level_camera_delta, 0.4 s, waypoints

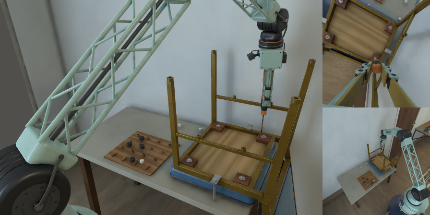R 434 500 1046, 8 99 7, 26 -9 96, 32. Base. Camera 803, -2 44 90, 100 6 0

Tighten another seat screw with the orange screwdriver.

R512509494501500500468 B500500500
